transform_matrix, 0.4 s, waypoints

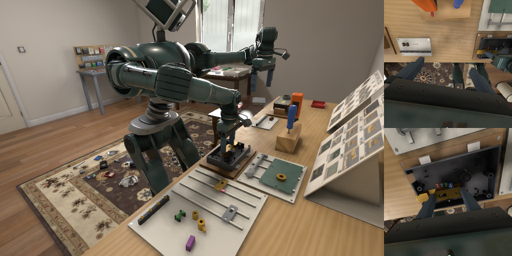R 370 -6 40, -1 0 -100, 0 -100 0, 60. L 401 237 246, -1 0 -100, -22 -98 0, 110. Base. Camera 699 -649 454, -57 71 -42, 79 61 -3
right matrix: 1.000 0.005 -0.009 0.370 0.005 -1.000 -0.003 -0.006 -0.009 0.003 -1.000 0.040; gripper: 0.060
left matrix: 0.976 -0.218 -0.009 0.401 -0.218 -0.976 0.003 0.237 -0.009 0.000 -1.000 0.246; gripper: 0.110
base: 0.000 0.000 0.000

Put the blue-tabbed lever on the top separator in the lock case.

right matrix: 1.000 0.006 -0.009 0.370 0.005 -1.000 -0.002 -0.006 -0.009 0.002 -1.000 0.034; gripper: 0.050
